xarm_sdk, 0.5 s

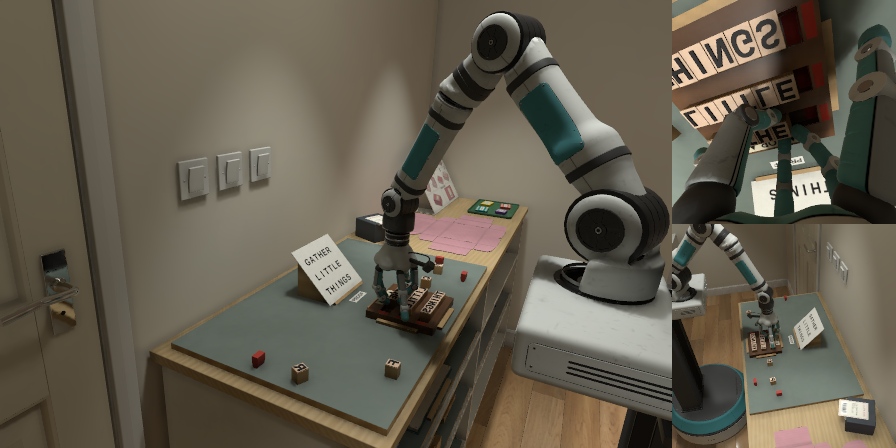R 483 -179 53, 0 -1 -100, 95 30 0, 22, tips 0 -19 147, 106 -35 135, 10 14 146, -12 18 148, -106 -34 136. Base. Camera 131 809 566, 45 -85 -30, -88 -47 3
arm.set_servo_cartesian([483.1, -178.6, 53.0, -180.0, 0.6, 107.7])
arm.set_gripper_position(117)
arm.move_thumb(0.0, -18.5, 147.2)
arm.move_index(106.1, -34.5, 134.9)
arm.move_middle(10.0, 13.5, 145.7)
arm.move_ring(-11.8, 17.6, 147.8)
arm.move_little(-105.6, -33.9, 135.7)
base.move(0.0, 0.0, 0.0)

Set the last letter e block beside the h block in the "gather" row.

arm.set_servo_cartesian([483.1, -178.8, 57.6, -179.9, 0.6, 107.7])
arm.set_gripper_position(141)
arm.move_thumb(0.0, -20.9, 147.4)
arm.move_index(106.0, -34.6, 135.0)
arm.move_middle(11.2, 15.9, 145.7)
arm.move_ring(-12.4, 19.0, 147.9)
arm.move_little(-106.6, -33.9, 135.7)
base.move(0.0, -0.2, 0.0)
